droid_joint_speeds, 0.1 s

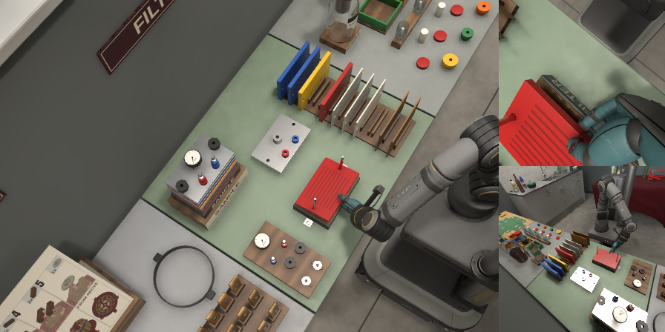R joints -28 14 32 122 -53 57 -80, 367 218 851, 92 -21 -33, -36 -14 -92, 8, tips 16 39 100, 17 61 108, 4 59 106. Torso joints 431. Base. Camera 220 682 2215, 28 -28 -92, -83 -56 -8

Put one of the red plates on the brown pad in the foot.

[-0.03, -0.02, 0.03, 0.03, 0.02, 0.02, 0.05, 0.87, -0.006, -0.011, 0.004, 0.000, 0.000, 0.000, 0.000, 0.000, 0.000, 0.000, 0.000, 0.000, 0.00]
